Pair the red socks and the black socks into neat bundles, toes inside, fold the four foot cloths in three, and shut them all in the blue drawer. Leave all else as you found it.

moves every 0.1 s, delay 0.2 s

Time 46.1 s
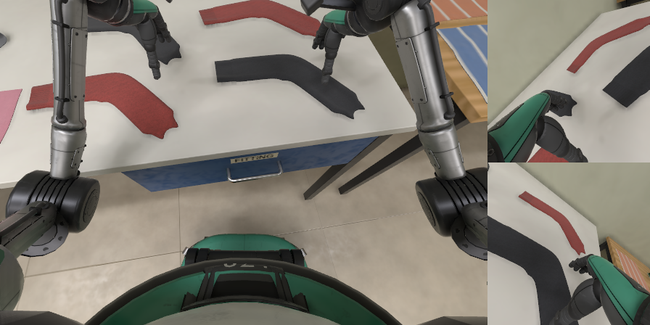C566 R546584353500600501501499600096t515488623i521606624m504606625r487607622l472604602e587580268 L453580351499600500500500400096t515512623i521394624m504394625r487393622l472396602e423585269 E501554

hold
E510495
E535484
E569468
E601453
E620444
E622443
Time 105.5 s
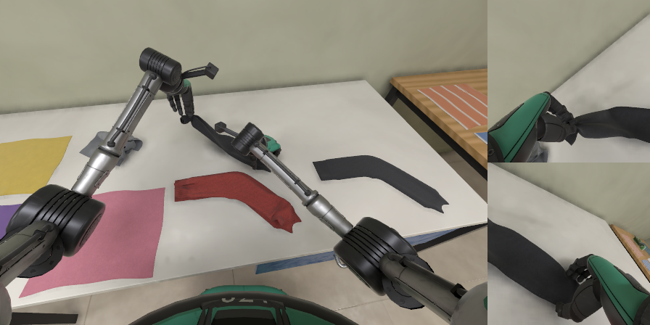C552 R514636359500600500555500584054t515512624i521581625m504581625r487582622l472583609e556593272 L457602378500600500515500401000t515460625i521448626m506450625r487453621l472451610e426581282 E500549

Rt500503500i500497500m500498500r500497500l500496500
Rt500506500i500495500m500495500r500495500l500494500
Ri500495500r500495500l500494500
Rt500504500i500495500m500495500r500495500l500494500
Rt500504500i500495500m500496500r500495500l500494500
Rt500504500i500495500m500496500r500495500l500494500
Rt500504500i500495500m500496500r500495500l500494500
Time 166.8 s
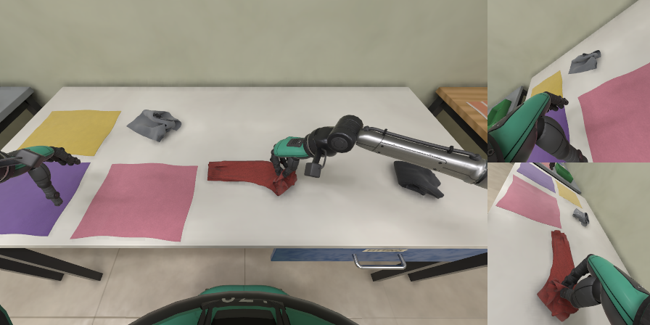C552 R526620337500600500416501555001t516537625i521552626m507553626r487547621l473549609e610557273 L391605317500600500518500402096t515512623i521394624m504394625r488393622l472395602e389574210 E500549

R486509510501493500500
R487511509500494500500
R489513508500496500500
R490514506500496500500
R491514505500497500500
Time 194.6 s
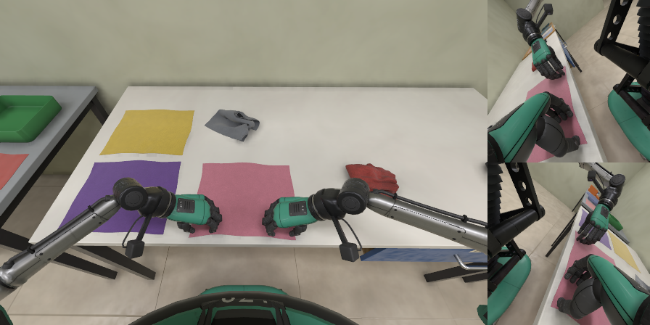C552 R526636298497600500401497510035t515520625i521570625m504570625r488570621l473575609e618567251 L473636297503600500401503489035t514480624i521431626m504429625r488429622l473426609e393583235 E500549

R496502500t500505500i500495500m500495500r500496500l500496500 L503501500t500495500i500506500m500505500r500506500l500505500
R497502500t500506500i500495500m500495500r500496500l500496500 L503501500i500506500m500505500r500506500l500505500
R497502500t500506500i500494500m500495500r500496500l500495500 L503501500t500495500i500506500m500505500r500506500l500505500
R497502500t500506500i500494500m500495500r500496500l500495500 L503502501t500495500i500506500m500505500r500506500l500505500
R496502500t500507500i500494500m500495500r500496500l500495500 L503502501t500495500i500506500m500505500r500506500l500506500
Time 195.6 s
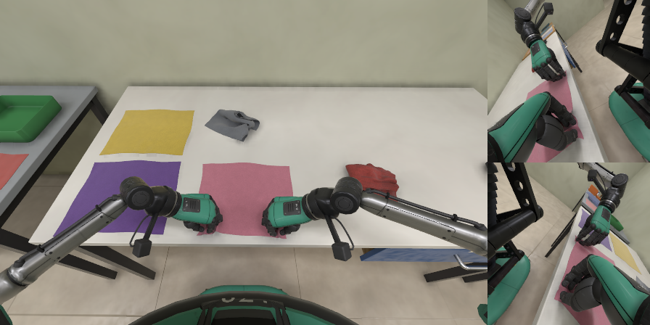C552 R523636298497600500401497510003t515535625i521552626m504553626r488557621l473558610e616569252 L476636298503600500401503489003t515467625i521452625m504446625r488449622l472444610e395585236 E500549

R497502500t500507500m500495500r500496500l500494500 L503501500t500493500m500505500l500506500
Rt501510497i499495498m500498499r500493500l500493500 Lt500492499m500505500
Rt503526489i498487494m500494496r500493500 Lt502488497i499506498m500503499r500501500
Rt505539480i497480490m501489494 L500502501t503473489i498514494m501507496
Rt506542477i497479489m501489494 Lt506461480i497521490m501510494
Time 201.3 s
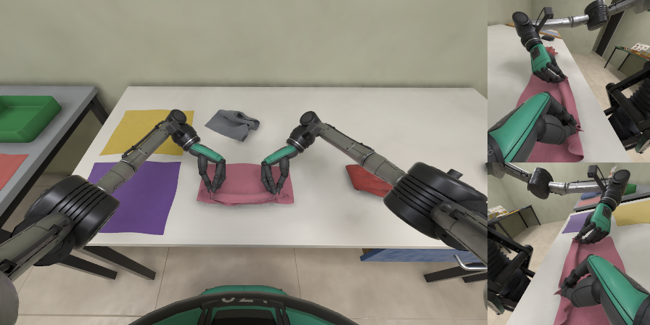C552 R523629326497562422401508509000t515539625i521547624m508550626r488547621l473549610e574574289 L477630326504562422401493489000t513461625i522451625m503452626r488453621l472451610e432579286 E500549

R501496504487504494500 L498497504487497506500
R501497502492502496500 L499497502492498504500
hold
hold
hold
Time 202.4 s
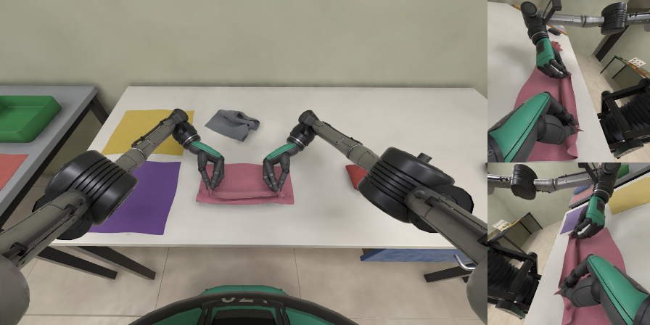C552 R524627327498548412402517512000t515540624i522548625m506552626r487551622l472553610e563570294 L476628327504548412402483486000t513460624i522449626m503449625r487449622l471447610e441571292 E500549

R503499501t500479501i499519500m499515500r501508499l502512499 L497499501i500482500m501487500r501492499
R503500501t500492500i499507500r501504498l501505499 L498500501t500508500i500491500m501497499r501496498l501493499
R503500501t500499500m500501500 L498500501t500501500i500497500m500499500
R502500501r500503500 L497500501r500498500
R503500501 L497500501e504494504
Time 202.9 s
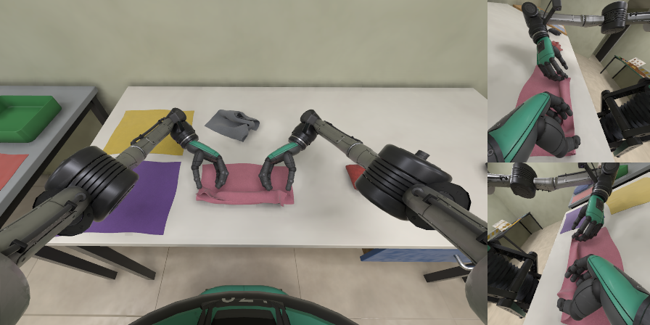C552 R526627328498548412402517512042t515518624i521575626m504575625r487574621l472576609e562569294 L474628328504548412402483486041t515481624i521425625m504425626r488426621l472424609e442570293 E500549

R503499501 L497499501e505493505
R503499501e494497503 L497499501e505494504
Re494498502 Le503497502
R500500500e497499501
Re500500501
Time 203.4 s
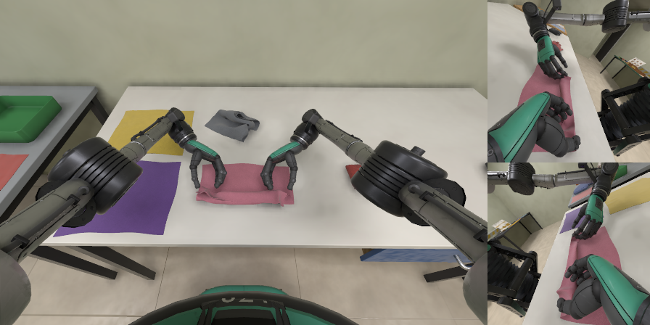C552 R527627328498548412402517512041t515519625i521575626m504575625r487575622l472576609e559568295 L473628328504548412402483486040t515481624i521426625m504425626r488425622l473423609e444567295 E500549

hold
hold
R501497504503500500500 L500497504503501500500e494502499
R501495508506499499500 L500495508506501500500
R501493510509498499500 L499493510509501501500
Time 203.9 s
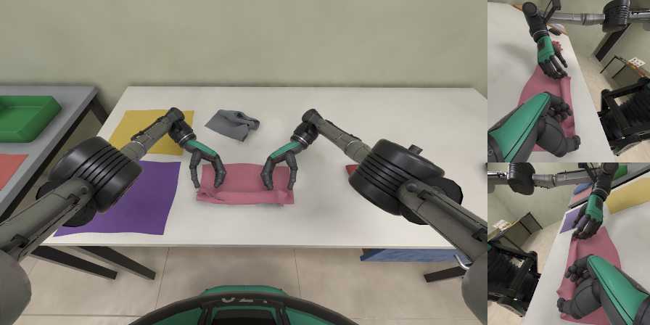C552 R527627328498548412402517512041t515519625i521575626m504575625r487575622l472576609e561568295 L473628328504548412402483486040t515481624i521426625m504425626r488425622l473423609e443567295 E500549

R500491511512498499500 L499491511511502501500
R501490511514499500500 L498490511513502501500
R501489510514499500500 L499488511515501500500
R502489509515499501500e528496494 L498488509516500500500
R501488508516499501500 L498489508516501499500
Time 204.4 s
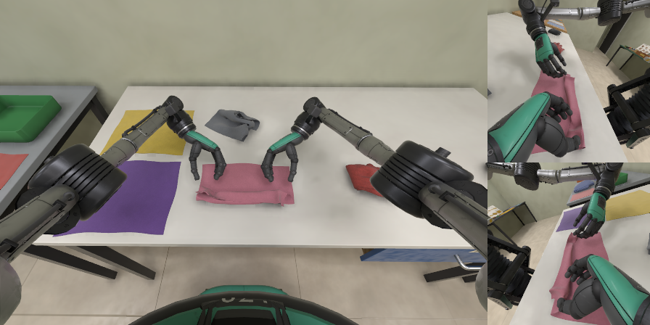C552 R528623335501567425402515513041t515519625i521575626m504575625r487575622l472576609e572568293 L472624335500567425402485486040t515481624i521426625m504425626r488425622l473423609e432571291 E500549

R502488507516499501500 L497489507515501499500
R502489506515499501500 L498489506515501499500
R502490504514500501500 L498490504514500499500
R501491502512500501500 L499491503513500499500
R501492501510499501500 L499493501510500499500
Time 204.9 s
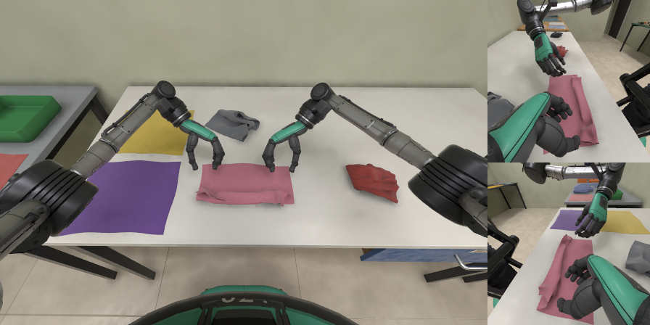C552 R528618339501583445402511514041t515519625i521575626m504575625r487575622l472576609e586566289 L471619339500583445402489484040t515481624i521426625m504425626r488425622l473423609e421574286 E500549

R501494501508499501500 L499494501508501499500
R501497500505500500500 L499497500
L499499500502500500500
hold
hold
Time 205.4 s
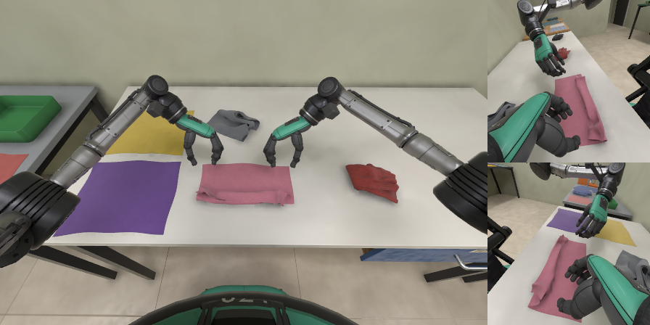C552 R529616340501591458401508515041t515519625i521575626m504575625r487575622l472576609e591566286 L471616340500590457402493484040t515481624i521426625m504425626r488425622l473423609e417575283 E500549

R500500498502502501500t500503500i500497500m500497500r500497500l500497500 L499499498501498499500t500497500i500503500m500503500r500503500l500503500
R500499495504505502500t500506500i500494500m500495500r500495500l500495500 L498499496503495499500t500491500i500508500m500509500r500509500l500509500
R501499492505507502500m500495500r500495500l500495500 L497499493505493498500t500497500i500503500m500503500r500506500l500506500
R501499491506508502500t500505500i500494500m500495500r500495500l500495500 L496499492506492498500t500489498i500505499m500503499r500505500l500505500
R501500491507509503500t500502500i500498500m500498500r500495500l500496500 L495500492507491498500t500499500i500502500m500503500
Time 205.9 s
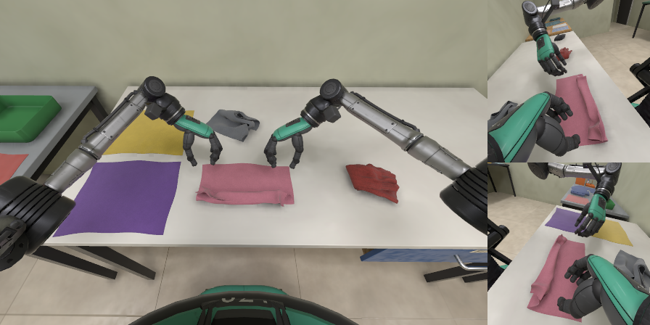C552 R529616339497592461402506520033t515523625i521571626m504571625r487571622l472573609e596567282 L470616339503592461402494479030t515476624i521431625m504431626r488431622l472429609e413577279 E500549

R501500490507510503500t500509498i500494499m500497499 L495500492508490497500t500497500i500504500m500505500r500504500l500504500
R501500489508511503500t500502500i500498500m500498500e524497477 L495500491508489497500t500499501i500504500m500505500
R500499488509512503500t500507498i500495499m500498499 L495499490508488497500t500496499i500503499m500502499e476502471
R500500487509512504500t501516495i499491497m500495498 L495499489509487496500t502481494i500510497m500505498l500501500
R500500487509513504500t500498500i500501500m500499500 L495500489510487496500t500497499i500501500m500501500
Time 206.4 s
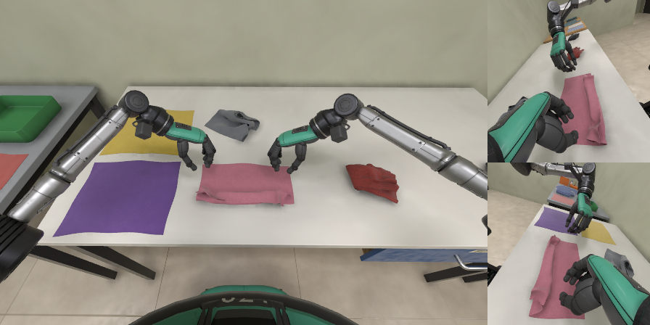C552 R529616335487596475407497537021t515530624i521564625m504566625r487566622l472568609e608566271 L468616335513596475408503461020t515471624i521436625m504436625r488436622l473434609e402580265 E500549

R501500487510514504500t499492502 L496500489510486496500t501490497i500504499m500503499
R501500486511514504500 L496500489511486496500t499509503i500496502m500498501
R500501486511514504500m500501501 L497501489511486496500t500500501i500501500m500501500
R500500486511515504500 L497501489511485497500t499509503i500497501m500498501
R499500485511515504500i500501500 L498501489511485496500
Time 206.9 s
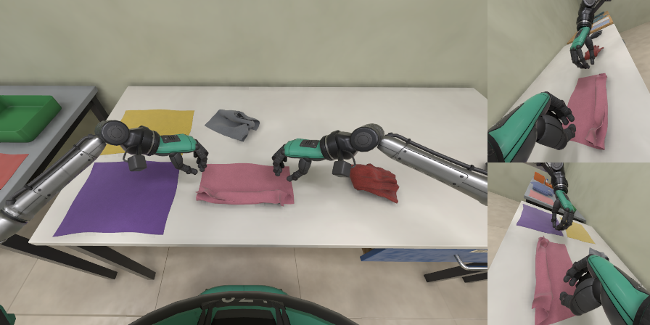C552 R529616329477597498420483557021t515529624i521564625m504565625r487566622l472568609e618562256 L467616331523597498421518442009t516463623i521439625m504438624r488437622l473435609e391579247 E500549

R499501485511515504500 L499501489511485496500i500498501
R498502485511514504500 L499503489511486496500
R498503486511514504500 L500504489511486496500
R498504487511514504500 L501505490511486496500
R498506488512515504500 L501506490511486496500
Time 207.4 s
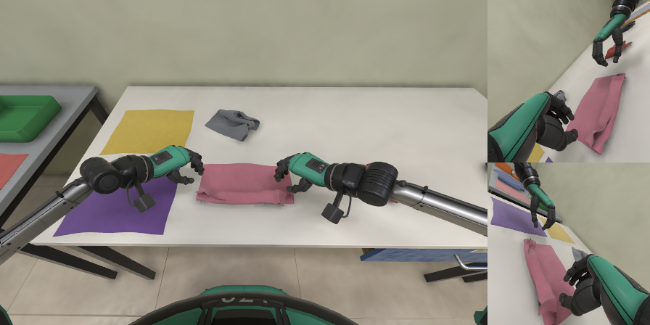C552 R528616322473593524438464570022t515528624i521565625m504566625r487566622l472568609e622563241 L466616326527593525440536429017t515469625i521437625m504437625r488437622l473435609e389579228 E500549

R499508489511515504500 L501509491510486496500
R500509490511514504500 L502510491510486497500
R500509490510514503500 L503510492510487497500
R500511491509514503500 L503511493509488497500
R500511492509513503500 L502511493508488497500
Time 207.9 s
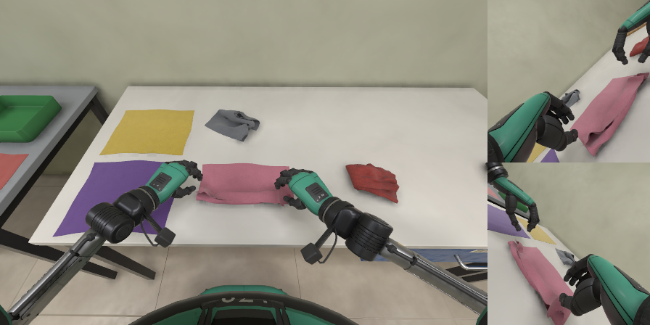C552 R527619317474584548460446574023t515528624i521566625m504566625r487566622l472568609e608581215 L467619322525584548462554425017t515469625i521437625m504437625r488437622l473435609e409591205 E500549

R499510492509511502500 L503510493508489498500
R499509492507510502500 L503509494507490498500
R499508493506509502500 L504508496506492498500
R499507495506508502500 L503508497505493498500
R499506496505506501500 L502506497505494498500
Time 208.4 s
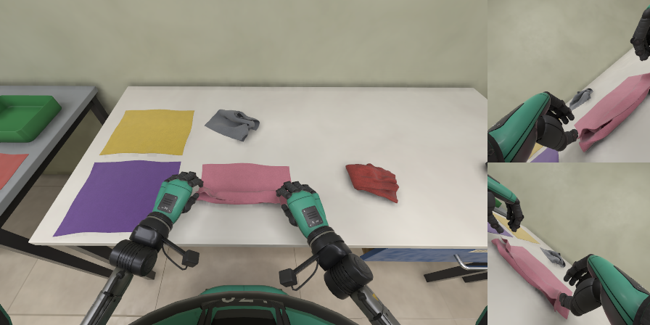C552 R527624312482574565480433571023t515528624i521566625m504566625r487566622l472568609e574589188 L468624319517574565480567429017t515469625i521437625m504437625r488437622l473435609e432593192 E500549

R499504498
L501501500
R500500500500501500500 L501500501500500500500
hold
R500499500
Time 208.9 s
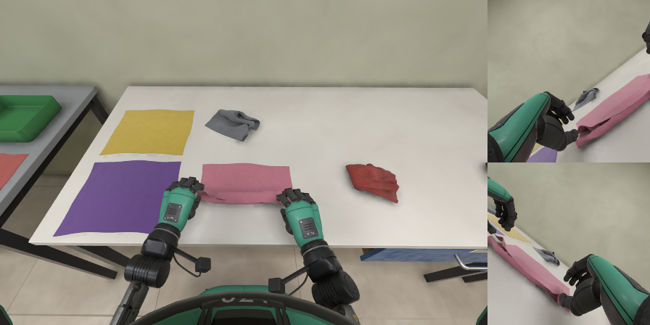C552 R527626311485571569484430569023t515528624i521566625m504566625r487566622l472568609e556587182 L469626319514571569485571431017t515469625i521437625m504437625r488437622l473435609e438593189 E500549

hold
hold
R500503501 L501502501
R499506502 L501504502
R499508503 L502505504
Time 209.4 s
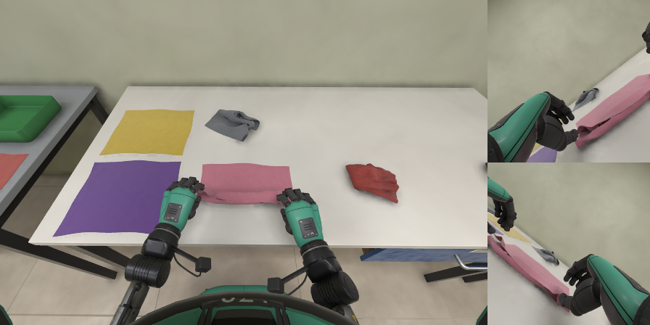C552 R527626311485571569485430569023t515528624i521566625m504566625r487566622l472568609e556587182 L469626319514571569486571431017t515469625i521437625m504437625r488437622l473435609e438593190 E500549

R499509503 L502505505
R499509504 L502506506
R499508505 L502506506
R498506506 L502506507
R498505506 L502506508
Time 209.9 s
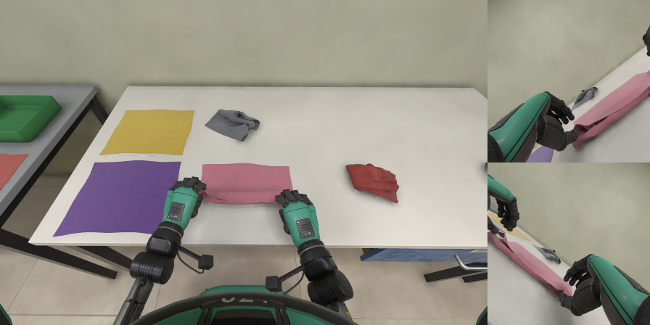C552 R527630313485571569485430569023t515528624i521566625m504566625r487566622l472568609e552589185 L470629321514571569486571431017t515469625i521437625m504437625r488437622l473435609e439595193 E500549

R498503507 L502504508
R498501508 L502504508
R498500508 L502503508
R499500508 L502502508
R499500508 L502501507
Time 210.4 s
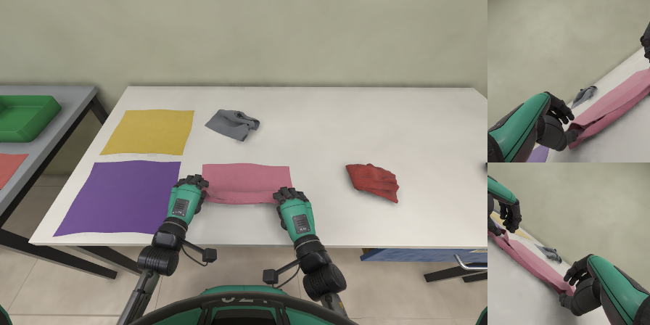C552 R525632316485571569485430569023t515528624i521566625m504566625r487566622l472568609e553592188 L470632325514571569486571431017t515469625i521437625m504437625r488437622l473435609e440597197 E500549

R499501506 L501501506
hold
R500500501
hold
R500499500
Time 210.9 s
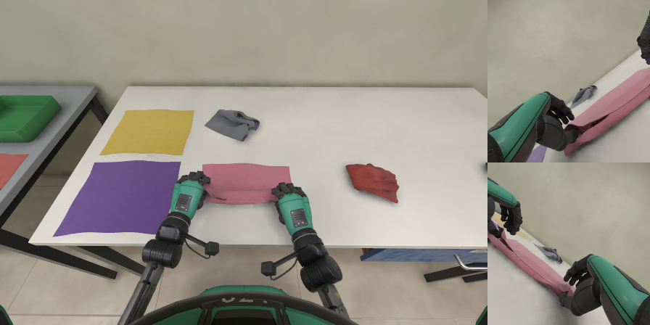C552 R525633319485571569485430569023t515528624i521566625m504566625r487566622l472568609e554593190 L471632328514571569486571431017t515469625i521437625m504437625r488437622l473435609e441598199 E500549

Rt500502500i500498500m500497500r500497500l500497500 Lt500496500i500503500m500502500r500503500l500503500
Rt500504500i500496500m500495500r500495500l500495500 Lt500494500i500505500m500504500r500505500l500505500
Ri500496500m500495500r500495500l500495500 Lt500494500i500506500m500505500r500505500l500505500
Rt500504500i500496500m500494499r500495500l500495500 Lt500494500i500506500m500505500r500506500l500505500
Rt500503500i500496500m500494500r500495500l500495500 Lt500495500i500506500m500505500r500506500l500505500
Rt500503500i500496500m500495500r500494500l500495500 Lt500495500i500506500m500505500r500506500l500505500
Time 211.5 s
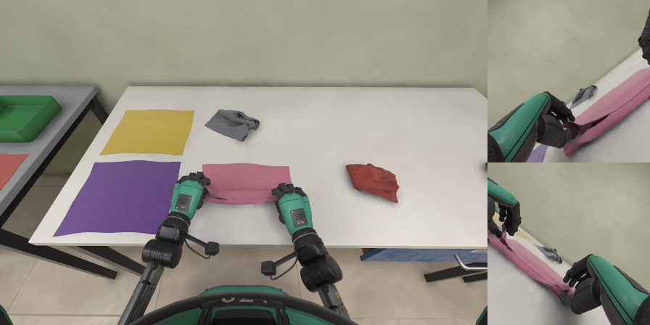C552 R525632320485571569485430569014t515532624i521562625m504560626r487561622l472563609e554593191 L471632328514571569486571431006t515463625i521443626m504441625r488442622l473440609e441598199 E500549

Rt500504500i500495500m500495500r500494500l500495500 Lt500494500i500506499m500505500r500506500l500505500
Rt500504500i500495500m500495500r500494500l500495500 Lt500493499i500507498m500505500r500506500l500505500
Rt500504500i500495500m500495500r500494500l500494500 Lt500492499m500505500l500505500
Rt500504500i500495500m500495500r500494500l500494500 Lt500497499i499503499m500506500l500504500
Rt500504501i500495500m500495500l500495500 Lt501482493i498511496m500504497
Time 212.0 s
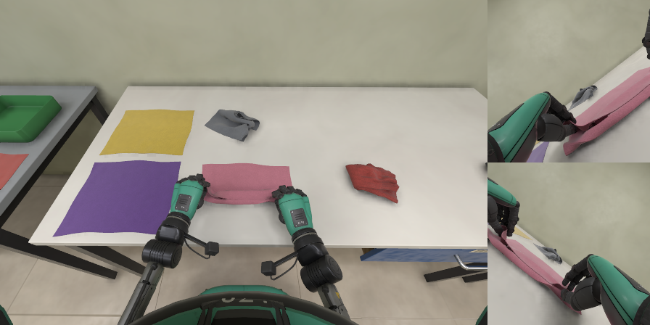C552 R525632320485571569485430569000t515538624i521554625m504551626r487551622l472554609e554593191 L471632328514571569486571431000t515460626i522447626m504449626r487452622l472449609e441598199 E500549

Rt500505500i500494499 Lt503466485i497520491m501509495
Rt500508500 Lt506455476i497526487m501512493
Rt500509499 Lm501512494
Rt502518493i499492497m501493496
Rt504534485i497483492m501489494
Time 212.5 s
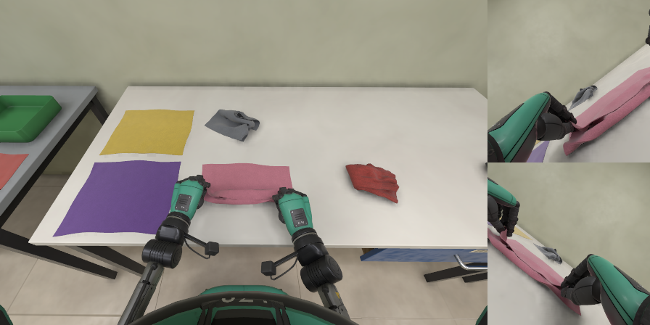C552 R525632320485571569485430569000t515539626i522549625m504550627r487546622l472549609e554593191 L471632328514571569486571431000t515456625i523448626m505450626r488453622l472451609e441598199 E500549

Rt505544476i496477488m501485491
hold
hold
Ri496479489
hold
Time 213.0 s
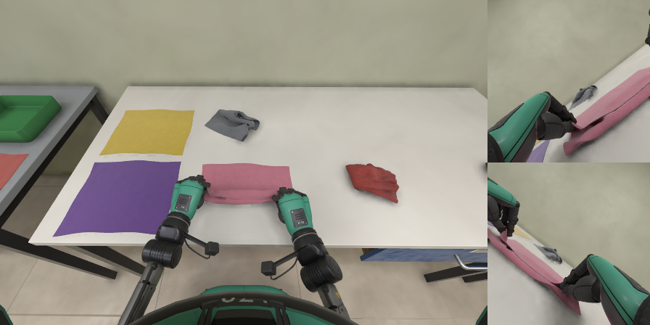C552 R525632320485571569485430569000t514545625i522548625m504550627r487546622l472549609e554593191 L471632328514571569486571431000t515456625i522448626m505450626r488453622l472451609e441598199 E500549

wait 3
R500498500 L500497499499500500500
R500496500499500500500 L500495499497500500500
R500495500498500500500 L500493498496500501500
R501494500497500500500 L501492497495500501500
R502493500497500499500 L501491497494500501500
R501492500497500499500e522501505 L500490497494500501500
R501492500497500499500e518501505 L500489497494500501500
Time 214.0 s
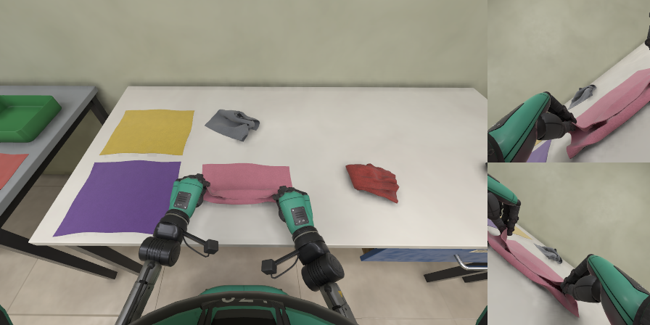C552 R525630319485573567484432572000t514545625i522548625m504550627r487546622l472549609e563594192 L471629327513575565485566426000t515456625i522447626m505450626r488453622l472451609e442598197 E500549

R500494500e518500505 L500490497495500501500
R500495500498499500500e516500505 L500492498496500501500
R500495500498500500500e511500504 L500494498496500501500
Re506500502
hold
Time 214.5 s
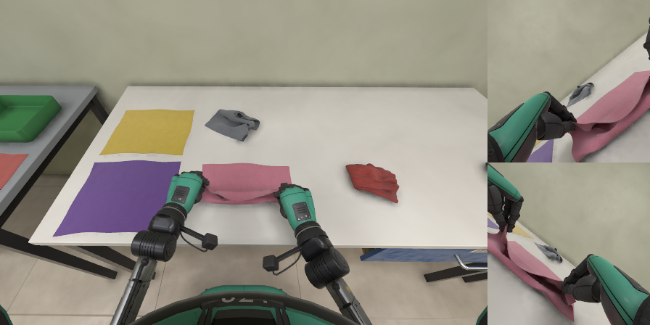C552 R526627319486576563483435575000t514545625i522548625m504550627r487546622l472549609e571594194 L471625325512581557484558421000t515455625i522447626m505450626r488453622l472451609e444597197 E500549

hold
R500500500 L500499500
hold
R502496499 L499497497
R503492497 L499496494
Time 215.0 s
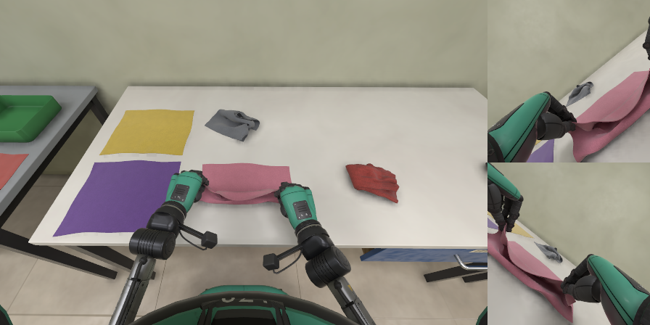C552 R526627319486577563484436575000t514545625i522548625m504550627r487546622l472549609e572594195 L471624325512582556483557420000t515455625i522447626m505450626r488453622l472451609e444597197 E500549

R504489495 L498494492
R504488494 L498494491
R504489493 L498494489
R504491492 L498496488
R503494490 L498497487
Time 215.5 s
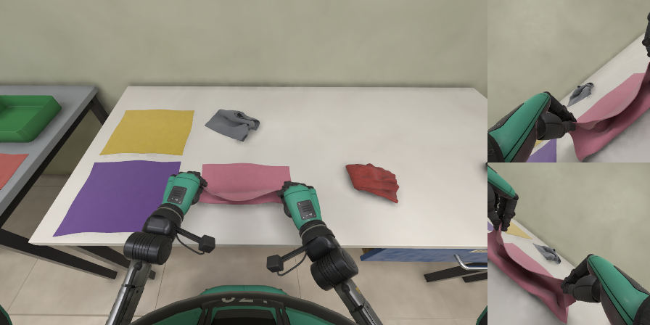C552 R528622317486577563484436575000t514545625i522548625m504551627r487546622l472549609e576592193 L470622321512582556483557420000t515455625i522447626m505450626r488453622l472451609e443595192 E500549

R502498488 L498499486
R501500487m501484491 L498502486
R500501486 L499503486
R500502485 L499504487
R501504485t507537479 L499506487
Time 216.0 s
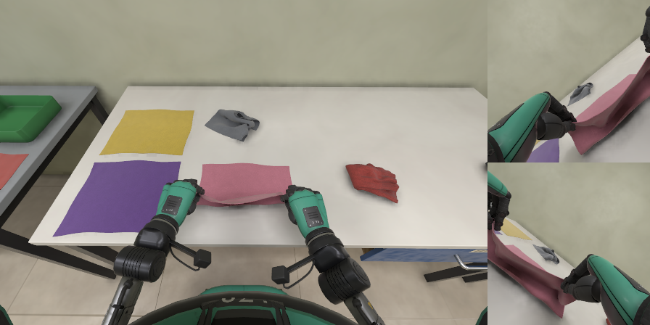C552 R529620311486577563484436575000t513547624i522548625m504552628r487546622l472549609e574587186 L470621314512582556483557420000t515455625i522447626m505450626r488453622l472451609e442590186 E500549

R501505485 L499507488
R500506486 L500507489
R500506488 L500507490
R500506490t508534480 L500506493
R500504494 L500504496
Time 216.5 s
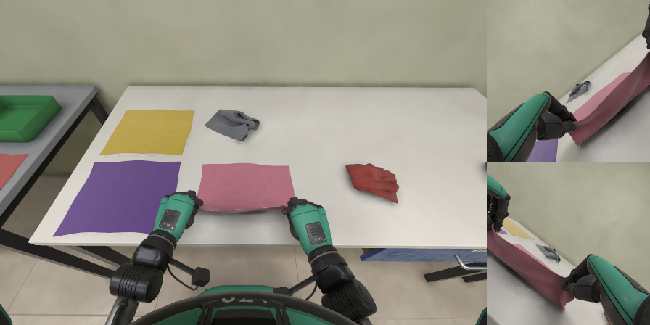C552 R529623303486577563484436575000t512550623i521547625m504553628r487546622l472549609e566581177 L469625307512582556483557420000t515455625i522447626m505450626r488453622l472451609e441586181 E500549

hold
hold
hold
hold
hold
hold
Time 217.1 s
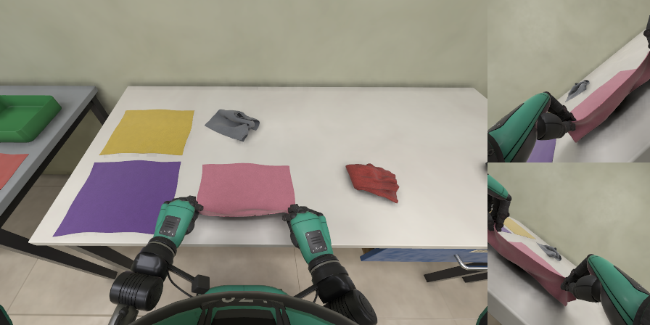C552 R529624301486577563484436575000t512551623i521547624m504553628r487546622l472549609e563580176 L469626306512582556483557420000t515455625i522447626m505450626r488453622l472451609e441585180 E500549

R500497503497500499500 L500499502498500501500
R500496505494500499500 L500498504495500501500
R500495507492500499500 L501497505493500501500
R500496508491500498500 L501497506492500502500
R500495509490499497500 L500497507491500502500e500511513
R500495510489499497500 L500497508490500502500e493514518
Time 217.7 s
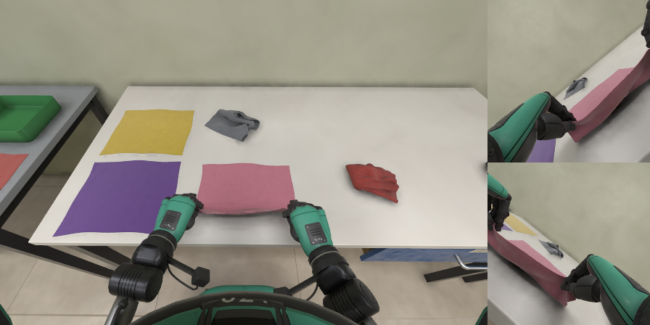C552 R529623304488583554483444581000t512551623i521547624m504553628r487546622l472549609e580584184 L469625308510587549482550415000t515455625i522447626m505450626r488453622l472451609e442588183 E500549

R499496511487500497500 L500498508488500502500e489516523
R499497512486500497500 L500498510488500503500e488517528
R499497513485500497500 L500497511487500503500e486518533
R500498514485500497500 L501498511487500503500e485518537
R499499515485500496500 L501499511486500503500e485516541
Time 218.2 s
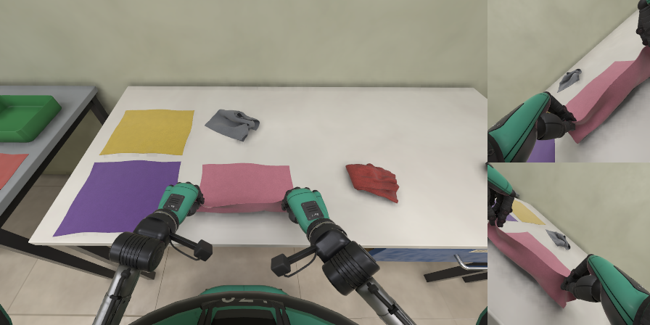C552 R529621309493594534480465592000t512551623i521547624m504553628r487546622l472549609e592591205 L469625312506595530481530407000t515455625i522447627m505450626r488453622l472451609e437596195 E500549

R500500516484499496500 L500500512486500503500e486514544
R500501517484499497500 L500501513486500503500e488511545
R500504517485500497500 L501503513486500503500e496510543
R500505517485500497500 L502503513486500503500e503508541
R500507517485500497500 L503504512486500502500e501505541
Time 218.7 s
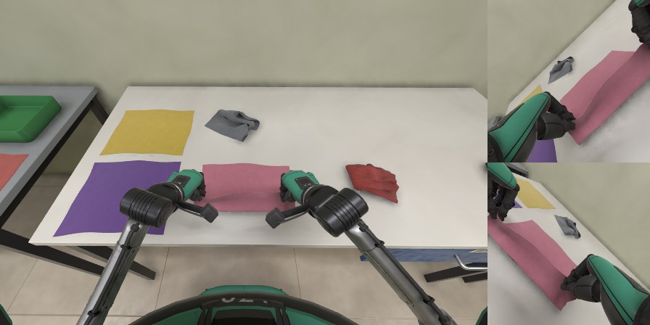C552 R529622316499600507479493597000t512552623i521547624m504553628r487546622l472549609e588598226 L469626317501600505480505402000t515454625i522447627m505450626r488453622l472451609e431603217 E500549

R500507517486500497500 L502505512487500502500e496502540
R500499499501500500500 L500500500500500500500
hold
hold
hold
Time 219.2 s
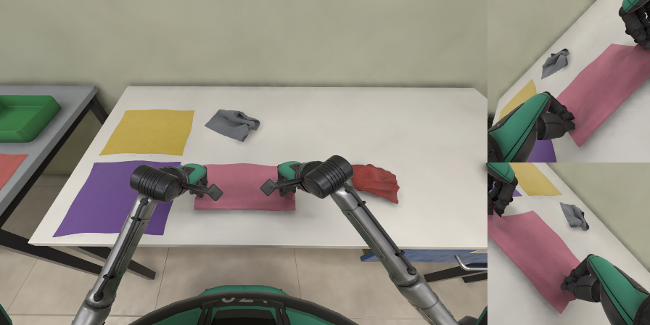C552 R529624319501600496478504598000t512552623i521546624m503554628r487546622l472549609e585600234 L470627319499600496480496402000t515454625i522447627m505450626r488453622l472451609e432604225 E500549

hold
hold
hold
hold
hold
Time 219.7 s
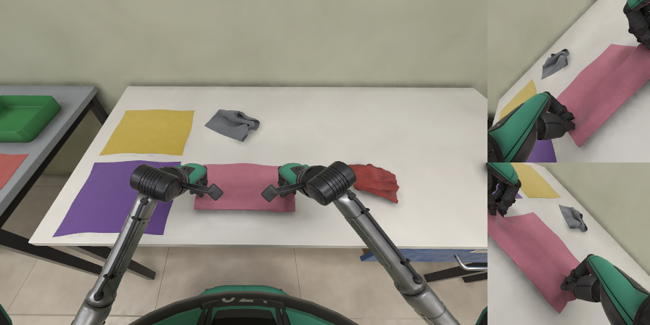C552 R529624319501600496478504598000t512552623i521546624m503554628r487546622l472549609e585600234 L470627319499600496480496402000t515454625i522447627m505450626r488453622l472451609e432604225 E500549

hold
L500500500
R500500501
R500501502498500500500 L500500501499500500500
R500502504497500500500 L500501503497500501500
R500503506496500499500 L500502505496500501500
R500504508496500499500 L501503506496500501500
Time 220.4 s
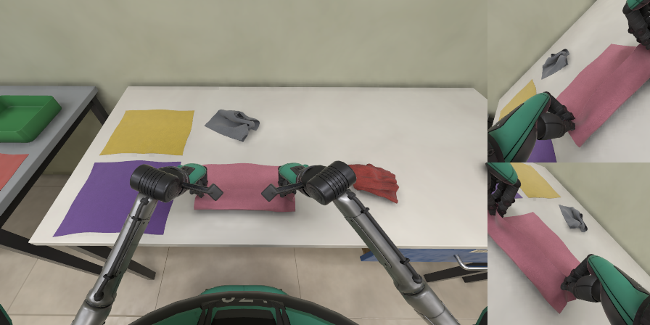C552 R529624320501600494478506597000t512552623i521546624m503554628r487546622l472549609e584600235 L470627320499600494480494402000t515454625i522447627m505450626r488453622l472451609e432604227 E500549

R500505508495500499500 L501504507495500501500e499500515
R500506508495500498500 L501505506494500501500e495499518
R500507509494500498500 L500505507494500501500e494498519
R500508509494500499500 L500505507494500501500e496498518
R500507509494500499500 L500505507495500501500e499498516
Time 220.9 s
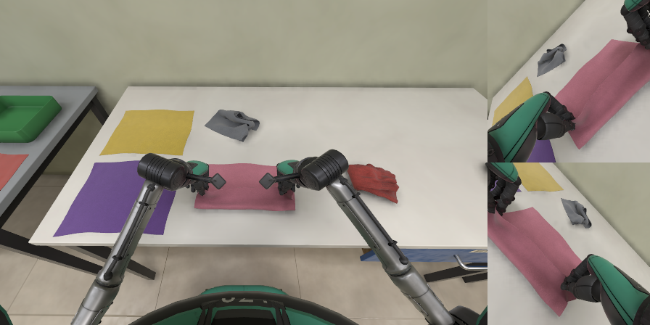C552 R529627324503599486479514597000t512552623i521546624m503554628r487546622l472549609e581600242 L470629322497599486480486403000t515454625i522447627m505450626r488453622l472451609e431604235 E500549

R501508508495500499500 L501506506495501501500
R500508507495500499500 L501506506495501501500
R500507506496500499500 L501505505495500501500
R500506505496500499500 L501504504496500501500
R500505503 L500504503
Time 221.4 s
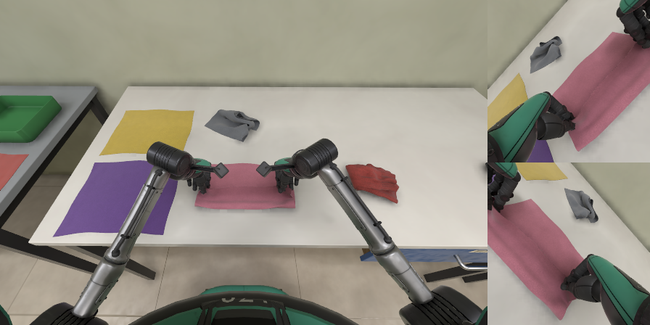C552 R529631328505597476479525595000t512552623i521546624m503554628r487546622l472549609e578600248 L470632326495597476480476405000t515454624i522447627m505450626r488453622l472451609e432603243 E500549

R500503501499500500500 L500502502499500501500
hold
R500499500
hold
hold
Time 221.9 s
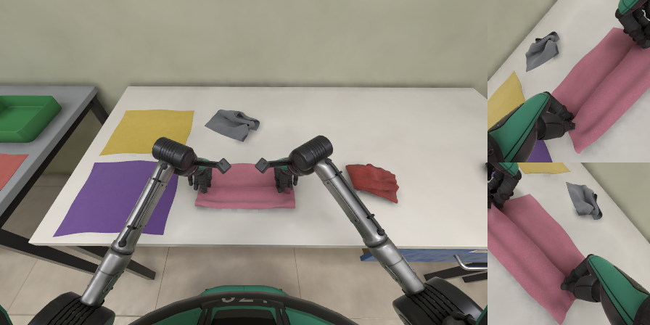C552 R529633329505596473479527594000t512552623i521546624m503554629r487546622l472549609e577600250 L470633327494596473481472406000t515454624i522447627m505450626r488453622l472451609e433603244 E500549

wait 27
R500500502t507529483i497482491m502483491r500502500l500501500 L500500502t505464480i496525489m500511494r500499500l500499500
R500500503t505512493i499498499m501495495r500508500l497508501 L500500503t503482491i498512495m499501497r499492501l499494501e494498505
R500499504t504486501i500513501m502509497r499518501l499515501 L500499504t500510500i499493499m499485501r500484500l497483501e491497507
R500499504t503473502i501523502m501514499r500518500l500521500 L499499504t500519500i499485500m499482500r500481501l499481500e491497507
R500499504t504470503i500521501m502513498l502515499 L500499504t500525500i498482499m500483499r501489499l501487499e495498505
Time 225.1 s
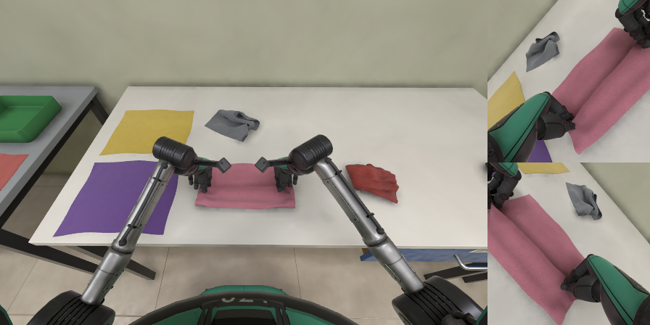C552 R529633329505596473479527594000t512552622i521548625m502555628r487552622l471554610e577600251 L470634327494596473481472406000t515454624i523446627m504448626r487448622l472447610e431603246 E500549

R500500504t504475502i500515501m501511499r501509499 L500500504t500518500i499488499m500491499r500491499l501493499
R500499504t501492500i499505499m501505499l501503499 L500499504t500507500i500496499m500497500l501495500
R500499504t499499500m500501500r500503500 L500499504l501497500
R500499504l500501500 L500499504t500499500i500501500r500499500
R500500504 L500499504
